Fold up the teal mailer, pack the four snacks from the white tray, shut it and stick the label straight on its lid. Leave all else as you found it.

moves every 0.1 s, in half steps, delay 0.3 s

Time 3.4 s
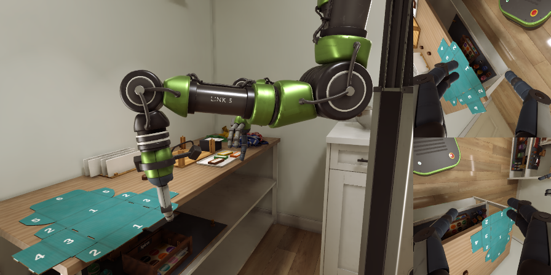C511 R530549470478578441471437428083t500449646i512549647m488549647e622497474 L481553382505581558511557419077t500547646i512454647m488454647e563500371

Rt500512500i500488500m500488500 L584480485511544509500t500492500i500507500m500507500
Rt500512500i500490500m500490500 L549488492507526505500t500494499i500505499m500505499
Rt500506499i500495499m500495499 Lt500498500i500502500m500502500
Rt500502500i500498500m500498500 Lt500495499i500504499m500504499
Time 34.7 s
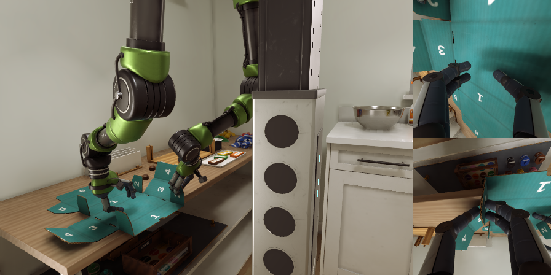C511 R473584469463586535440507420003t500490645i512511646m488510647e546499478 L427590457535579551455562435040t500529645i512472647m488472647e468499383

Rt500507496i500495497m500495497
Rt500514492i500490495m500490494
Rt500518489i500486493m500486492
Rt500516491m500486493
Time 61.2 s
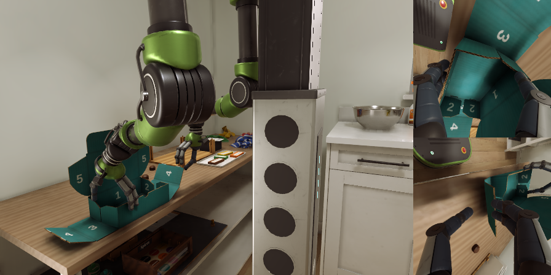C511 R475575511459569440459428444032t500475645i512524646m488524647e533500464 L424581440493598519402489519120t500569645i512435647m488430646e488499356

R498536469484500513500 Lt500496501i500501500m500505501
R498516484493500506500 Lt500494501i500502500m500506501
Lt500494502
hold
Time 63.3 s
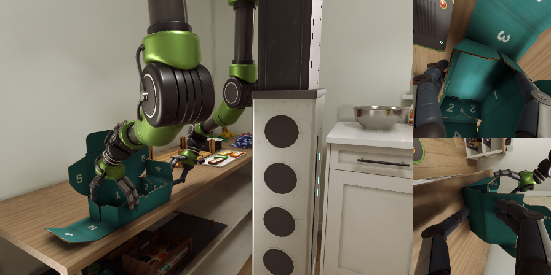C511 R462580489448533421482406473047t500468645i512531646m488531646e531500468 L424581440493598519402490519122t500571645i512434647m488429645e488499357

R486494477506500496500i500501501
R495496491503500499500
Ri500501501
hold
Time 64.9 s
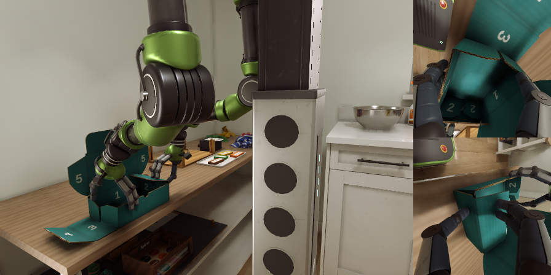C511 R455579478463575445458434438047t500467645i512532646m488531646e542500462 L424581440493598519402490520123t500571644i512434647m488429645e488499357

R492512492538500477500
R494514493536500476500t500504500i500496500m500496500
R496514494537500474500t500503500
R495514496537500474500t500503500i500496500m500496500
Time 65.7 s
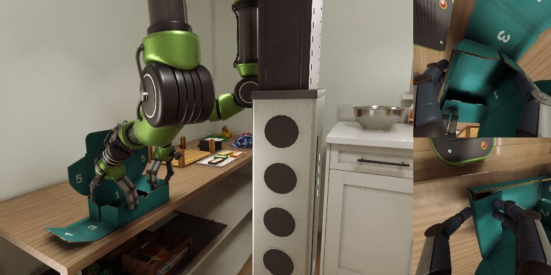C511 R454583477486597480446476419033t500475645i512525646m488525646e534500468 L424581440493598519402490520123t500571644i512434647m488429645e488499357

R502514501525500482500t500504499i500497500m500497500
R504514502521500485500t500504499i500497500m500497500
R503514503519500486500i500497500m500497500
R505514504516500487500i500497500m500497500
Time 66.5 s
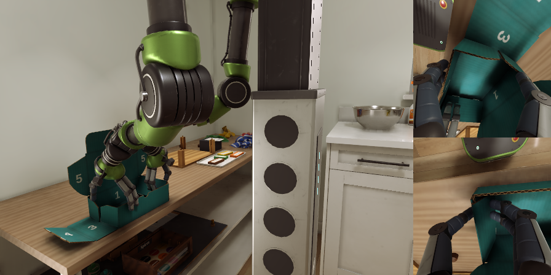C511 R454587478504600507445508417022t500481644i512520646m488520646e521500467 L424581439493598519402490519123t500571644i512434647m488429645e488499357

R509520510485500509500
R511518511477500514500i500498500
R511516509469500517500
R511514509466502520500t500501500i500497500
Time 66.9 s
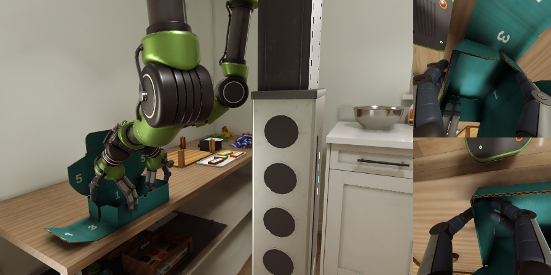C511 R454589479501600504445504417021t500482644i512520646m488520646e522500467 L424581439493598519402490519123t500571644i512434647m488429645e487499357

R511512509465502522500t500502499i500496499m500496499
R511510511468500519500t500502499i500495499m500495499
R511508511473500517500t500503499m500494498
R510506508482500512500t500503499i500494498m500493498
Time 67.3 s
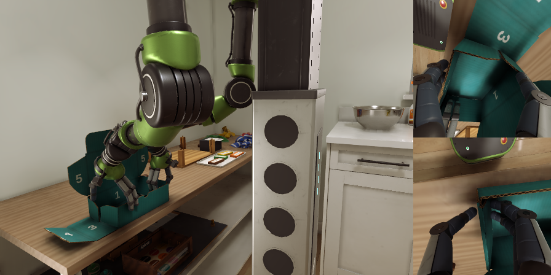C511 R455590479489598486445482418021t500483643i512521646m488521646e530500468 L424581439493598519402490519123t500571644i512434647m488429645e488499357

R508506506t500504499i500492498m500491498
Rt500504499i500491498m500491498
Rt500504499i500490498m500490498
Rt500505498i500490497m500489497
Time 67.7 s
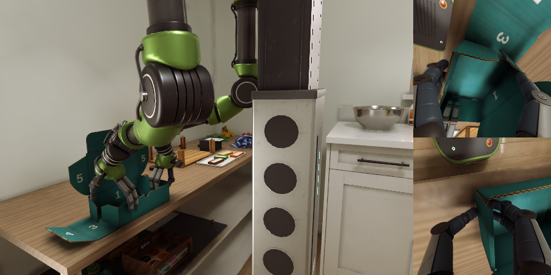C511 R455591480483596477447471420017t500486643i512520646m488521646e534500467 L424581440493598519402490519123t500571644i512434647m488429646e488499357

Rt500506498i500489497m500489497
Rt500507498i500489497m500488497
R506502502t500508497i500488496m500488496
Rt500508497m500488496
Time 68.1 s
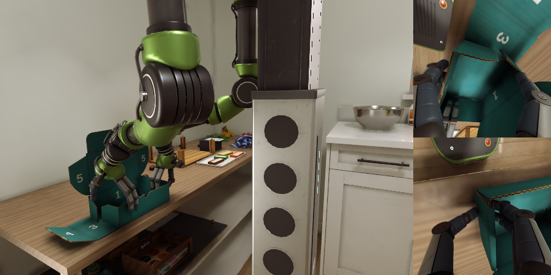C511 R455591480483596477447471420013t500488642i512518646m488518646e534500467 L424581440493598519402490519123t500571644i512434647m488429646e488499357

Rt500509497i500488496m500487496
Rt500510496i500486495m500486495
Rt500511496m500485495
Rt500511495i500485495
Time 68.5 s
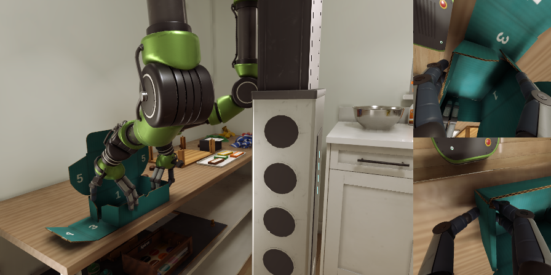C511 R455591480483596477447471420012t500489642i512518646m488518646e534500467 L424581440493598519402490519123t500571644i512434647m488429646e488499357

Rt500512495m500484495
Rt500512494i500485494m500484494
hold
Rt500514493i500484494m500483493
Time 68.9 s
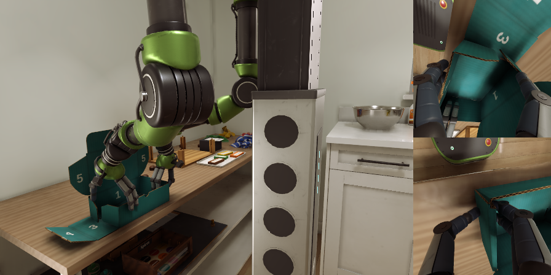C511 R455591480483596477447471420009t500490642i512516646m488516646e534500467 L424581440493598519402490519123t500571644i512434647m488429646e488499357

L503500497t500498501i500498499m500502501
Rt500515492i500482493m500482492 L506488496
L509466495t500503501i500493500m500497501
L509442495t500501502i500497501m500500501
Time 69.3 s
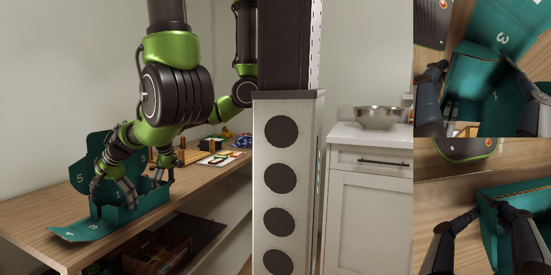C511 R455591480483596477447471420008t500490642i512515646m488515646e534500467 L424581439494598519402490519123t500572644i512433647m488430646e488499357

L510442508503490493500t500487500i500512500m500501500
L511462526507478483500t500488500i500512500m500501500
L510482543509468478500t500490499i500510499
L511494552511462474500t500490499i500510499
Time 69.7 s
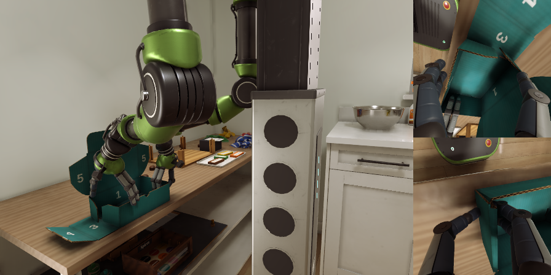C511 R456591481483596476447471421007t500490642i512514646m488514646e535500467 L425573440496598519402493517116t500566646i512436648m488430647e489499355

L510498554512462472500t500488500i500511500
L510500554513460473500t500488500i500512500
L510498554513460473500t500488500i500512500
L510498554513460473500t500488500i500512500
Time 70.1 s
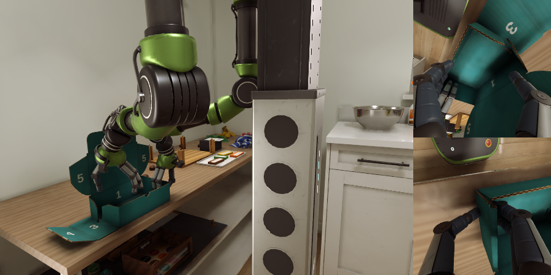C511 R456591481483596476447471421007t500490642i512514646m488514645e535500467 L427572447505597524400505499100t500555645i512447646m488429646e485500361

L510498554512462472500t500488500i500512500
L510498554512462472500t500488500i500512500
L510498554512462472500t500495500i500503500m500502501
L510498554513460473500t500492498i500506499m500511502
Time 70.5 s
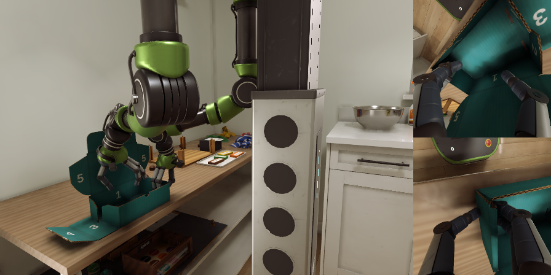C511 R456591481483596476447471421007t500490642i512514646m488514645e535500467 L429572456513593534405521478078t500540646i512461647m488429646e481500368

L511500552513460473500t500496500i500505500m500505500
L511500552513460473500t500496500m500510499
L511500552512462472500t500498501i500503500m500509499
L510498554512462472500i500502500m500510499
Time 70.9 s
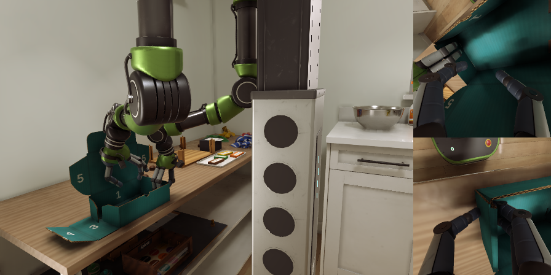C511 R456591481483596476447471421006t500491641i512514646m488514645e535500467 L430572465519588544417538460062t500531645i512469646m488436648e477500374

L510498554512462472500m500512500
L513498553512460472500m500512500
L518496555512462472500m500513500
L527492559511468470500m500512500
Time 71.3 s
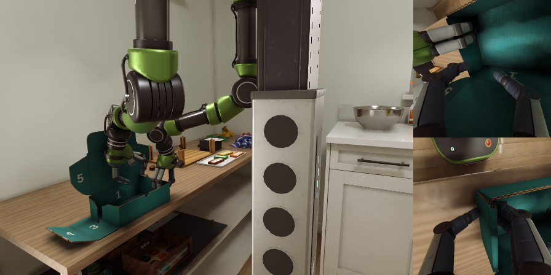C511 R456591481483596476447471421006t500491641i512514646m488514645e535500467 L432572475521582554434553446053t500529646i512472646m488447646e473500380

Rt500514494m500484493 L544484571509476463500m500512500
L562476580509486458500m500512500
L558476568507494464500t500498500i500502500m500501500
L537482541t500490497i500507498m500504499
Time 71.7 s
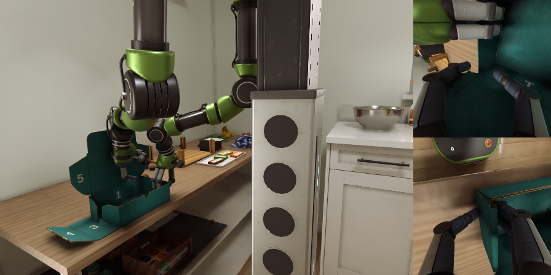C511 R456591481483596476447471421006t500490642i512514646m488514645e535500467 L437570487525573563459567438045t500529646i512472646m488463647e471499386

Lt500501500i500499500m500505500
L506496500t500503500i500498500m500505500
Lm500504500
L502498496500500500500
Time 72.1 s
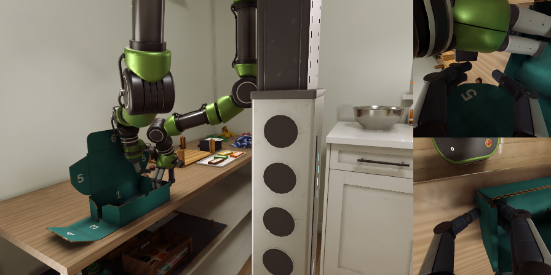C511 R456591481483596476447471421006t500490642i512514646m488514645e535500467 L443568494533568565469573439035t500524644i512476645m488468646e468497392

L501502498m500502500
L500516500500498500500
L498528499500496500500
L497534497
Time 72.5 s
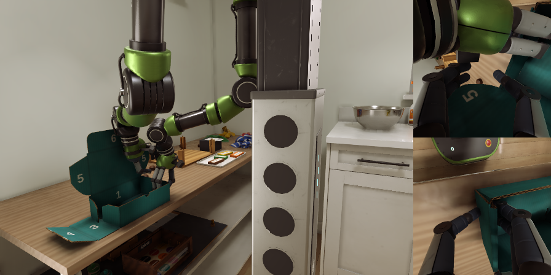C511 R456591481483596476447471421006t500490642i512514646m488514645e535500467 L444568493533568565469573439040t500529645i512472646m488471646e468497392

L496532494
L497528492
L498530490t500503501
L498532490t500508502
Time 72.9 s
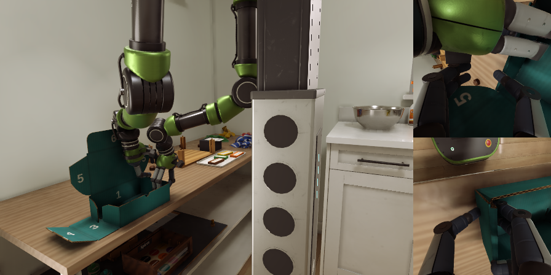C511 R456591481483596476447471421006t500491642i512513645m488514645e535500467 L443572494532568566470573439037t500526644i512472646m488472646e468497393

Rt500515494m500485494 L498534490t500512504
L498534490t500518505
L497534492t500523507
L499530493t500529507
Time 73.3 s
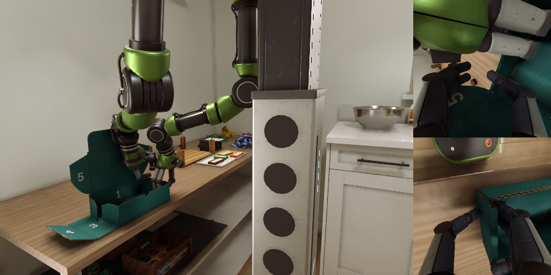C511 R456591481483596476447471421003t500491642i512511645m488512645e534500467 L442575492532568566470573439025t500514640i512472646m488472646e467496394

Rt500510496i500490496m500490496 Lt500534508
Rt500502499i500497499m500497499 Lt500539508
Rt500499500i500501500m500501500 Lt500543507
Rt500497500i500502499m500502499 Lt500547507
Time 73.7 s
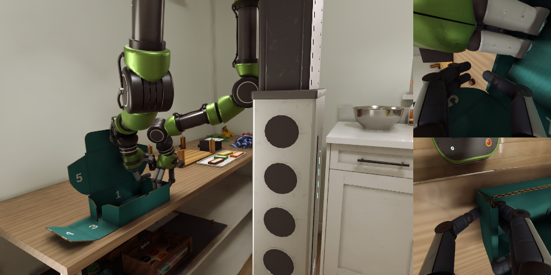C511 R456591481483596477447471420004t500492642i512512646m488512646e534500467 L442576491531568566470573439020t500510639i512472646m488472646e467497394

Rt500497500i500503499m500503499 Lt500549506
Rt500494501i500505500m500506500 Lt500549505
Rt500489502i500507501m500508501
Ri500507501
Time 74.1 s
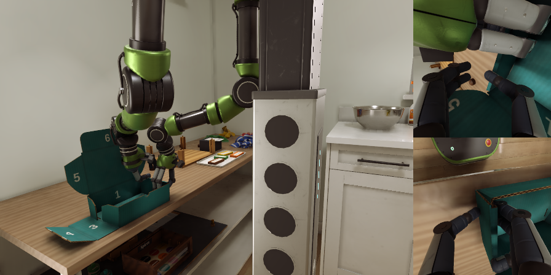C511 R456591480483596476447471421009t500488642i512514645m488515646e534500467 L442576492531568566470573439024t500514641i512472646m488472646e467496394

Rt500493502
hold
Rt500498501
Rm500501500
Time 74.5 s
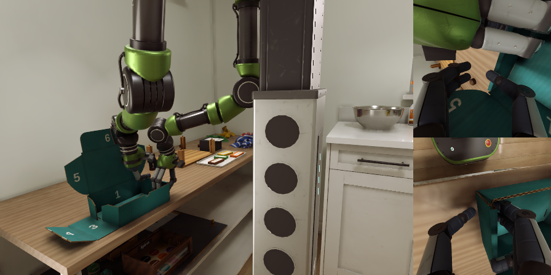C511 R456591480483596476447471421028t500477645i512522646m488522647e535500467 L442575492531568566470573439026t500515642i512472646m488472646e467497394

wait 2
L500528496
L504514502
L508494508501500498500
L511474511507500494500
L511458509514500493500
L510444506520502489500
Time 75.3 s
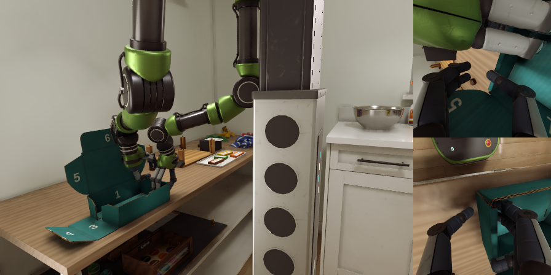C511 R456591480483596476447471421029t500476645i512522646m488523647e535500467 L442574492531568566470573439030t500519643i512472646m488472646e467497394

L509440504522502490500t500523498
L508452501t500509499
R503498497500500500500 L506470500510500496500t500486501
Lt500474501
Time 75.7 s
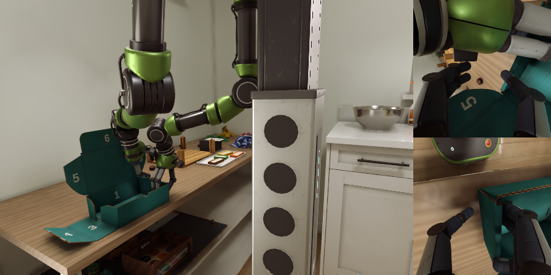C511 R455591481483596476447471421029t500476645i512523646m488523647e535501467 L443567495534563570473578443064t500554647i512472646m488472646e469498390

Lt500474499
Lt500483499
Lt500492499
R500498496 L494494489497500503500t500506500i500490501m500490501
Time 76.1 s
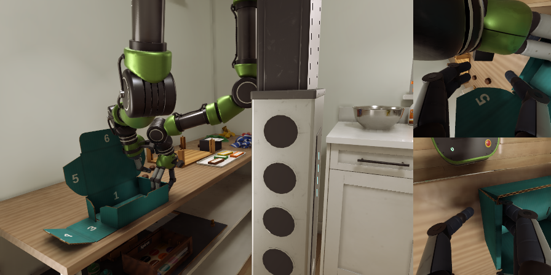C511 R456591480483596476447471421029t500476645i512523646m488523647e535500467 L444562495536558574475582448052t500541647i512472646m488472646e469498389

R496490490500498500500 L481478464484502508500t500517500i500482501m500482501
R496476483 L467468434476502511500t500524500i500475500m500475500
R496456483 L458472404478504512500t500522499i500477499m500477499
R499436487 L455484386486506507500t500514499i500485499m500485499
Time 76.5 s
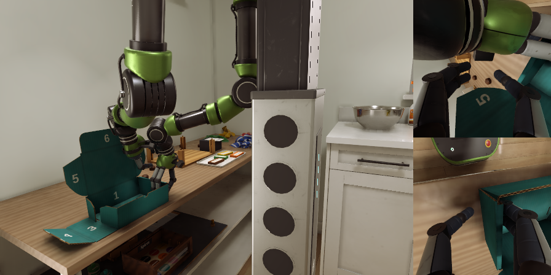C511 R456591480483596476447471421029t500476645i512523646m488523647e535500467 L444562494535558573475581447049t500534646i512468647m488468647e469498388

R499416493 L456496373492508503500
R500402496 L455502370495508502500
R501394498 L455504369497508501500
R501406498 L455504369497508501500
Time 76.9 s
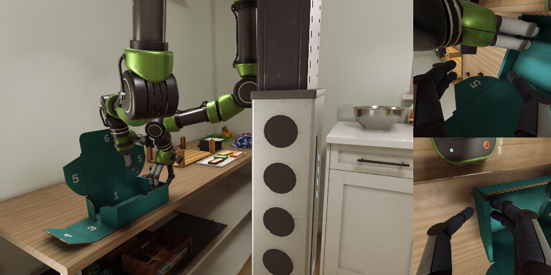C511 R455581478483596476447471420029t500476645i512523646m488523647e537500467 L436558477534568565468573439098t500558645i512443646m488443647e472500381

R503438499 L455504369497510501500
L455506369497510503500
L456510371
L454514372497506501500
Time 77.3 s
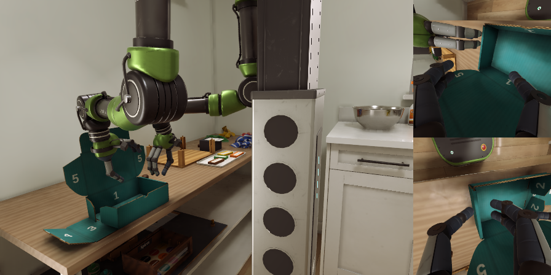C511 R455567478483596476447471420029t500476645i512523646m488523647e540500467 L429558458536569562465572440099t500558645i512442646m488442647e477500372

L453524374497504501500
R490506492497500501500t500502500i500499500m500498500 L451534378
R463524474491498505500t500505498i500496499m500496499 L451544380497502503500
R437540454485498509500t500501500i500499500m500498500 L450550381
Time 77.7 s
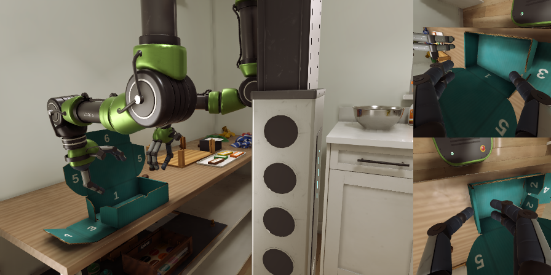C511 R455565478484596476447471420029t500476645i512523646m488523647e540500467 L420560434538570560462571441099t500559645i512442646m488442647e480500369

R420552443482498512500t500504499i500498499m500497499 L447552383
R415556438479498513500t500511496i500492497m500491497 L452556393
R414558440479498515500t500500501i500500501m500500501 L468564421
R422566454476500516500t500505498i500495499m500495499 L485572457
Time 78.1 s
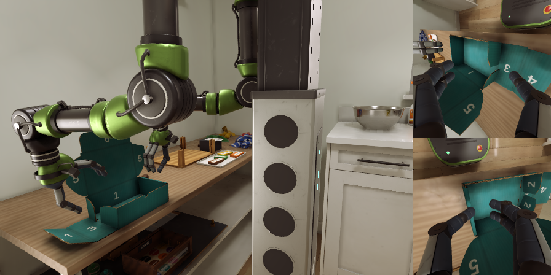C511 R448569474481594471449465421024t500479645i512521646m488520646e533500468 L413567417538571559461570441099t500559645i512442646m488442647e479500370

R433580479473502517500t500495503i500503502m500502502 L506572496
R451586503473504517500t500501500i500499500m500498500 L520560524
R471574512481502514500t500497502i500501501m500502501 L531540545
R489554511490502509500t500498501 L532522548
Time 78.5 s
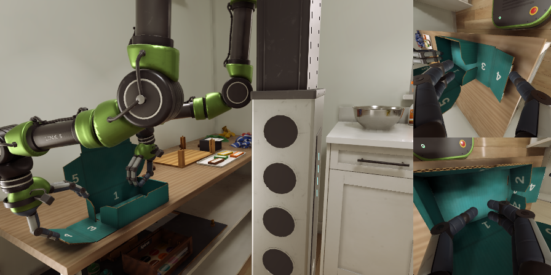C511 R434579464474588459453452426015t500484644i512517645m488516646e522500468 L407578405538571559461570441099t500559645i512442646m488442647e474500371

R498540506 L525510534499500502500
R501528503
R503518499 L507500505
hold
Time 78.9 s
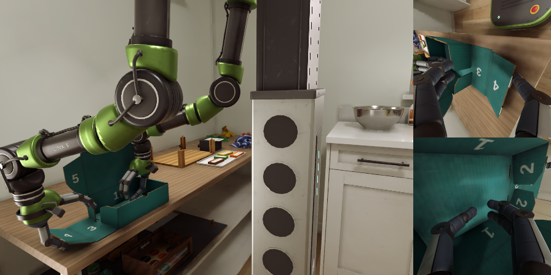C511 R428591465468581451456441432019t500482645i512518646m488517646e516499470 L411585411538572558461570440099t500559645i512442646m488442647e476500371

Rt500495502
Rt500493502 Lt500501501
Rt500491503
Rt500489503
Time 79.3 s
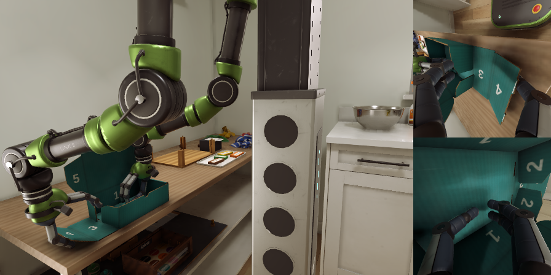C511 R428594466467581451456441432014t500487643i512518646m488518647e515499470 L412585412538572558460569440100t500559645i512442646m488442647e476500371

Rt500488504 Lt500499500
Rt500487504 L506498507
Rt500486504 L520496526
Rt500485504 L532492544t500502499i500498500m500498500
Rt500484505 L540488556501500498500
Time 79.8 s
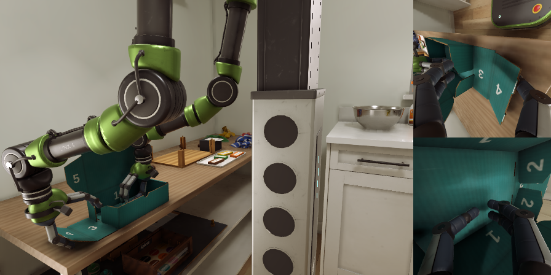C511 R428593465467581451456441432015t500486643i512518646m488518647e515499470 L412585412538572558460569440100t500559646i512442646m488442647e476500371

Rt500484505 L541484558503500497500t500504500i500497500m500497500
Rt500483505 L539478557509500495500
R504508500t500482505 L535472551515500491500t500502501i500497500m500497500
Rt500482505 L525460539523500486500t500498501i500498500m500498500
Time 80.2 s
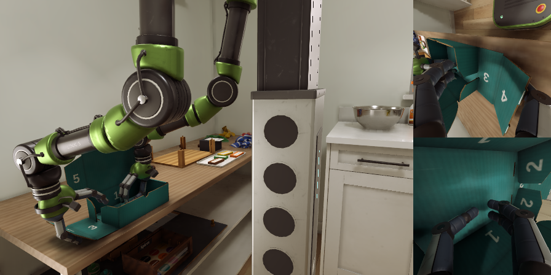C511 R428593465467581451456441432016t500485644i512518646m488518647e515499470 L418583420538572558461570440105t500563645i512440646m488440647e479500370

Rt500481504 L517452527532500481500t500496501
Rt500481504 L511450515536500476500t500494501
Rt500480504 L508456512539500475500t500494502
Rt500479504 L508464512539500473500t500494502
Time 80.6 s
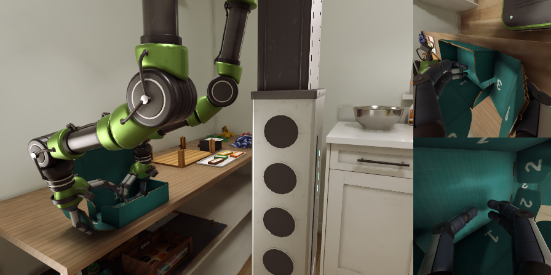C511 R428593465467581451456441432016t500484645i512518646m488518647e515499470 L422578427542563565466578448112t500568644i512438646m488438647e480500370

L508472512539500475500
Rt500478504 L506480511539500475500t500494501
L502488505538500477500t500497501i500502500m500501500
Rt500477504 L497498497534500480500t500493501i500505501m500505501
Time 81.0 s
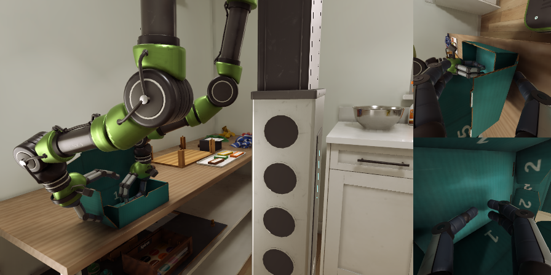C511 R428593465467581451456441433017t500484645i512518646m488518647e515499470 L424571429550540577478591466110t500565645i512438646m488438647e477500371

L493506491528500484500t500493501i500506501m500506501
Rt500476505 L493510491521500487500t500492501i500506501m500506501
L496512494513500490500t500492501i500506500m500505500
L497512497509500493500t500491501i500506500m500505500
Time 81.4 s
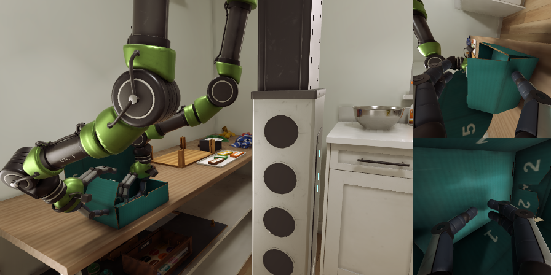C511 R428593465467581451456441433017t500483645i512518646m488518647e515499470 L424570429554518582490598485103t500561646i512442647m488441647e470500372

Rt500475504 L499512497507500494500t500491500i500506500m500506500
L499512497t500490500i500507500m500507500
Rt500475504 L500512500t500489500i500508500m500508500
Rt500474504 L501510503497500503500t500488499i500509499m500509499
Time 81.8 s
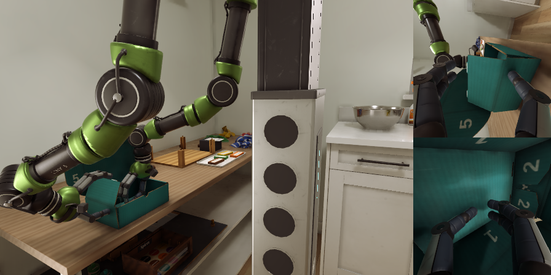C511 R428593465467581451456441433018t500483645i512518646m488518647e515499470 L423571428554510583494599491091t500555647i512448647m488447648e463499372

L502510505493500506500t500487499i500510499m500510499
L504510506491500507500t500486498i500512499m500512499
Rt500473504 L504510506489500506500t500485497i500514498m500514498
L504510506488500508500t500502500i500499500m500501500
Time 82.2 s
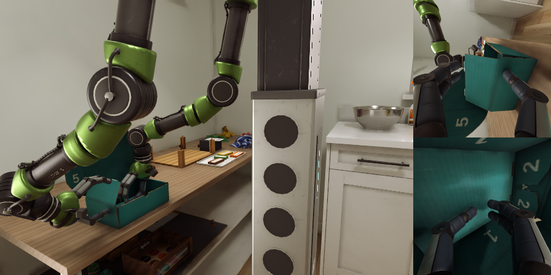C511 R428592465467581451456441433018t500483645i512518646m488518647e515499470 L422573427554510583495600492070t500544646i512457647m488456647e462499373

L506510507485500509500t500503501i500499501m500500501
Rt500472504 L506510507481500514500t500506502m500497501
L505510509477500514500t500499500i500501500m500501500
L505510509474500515500t500490499i500507499m500507499
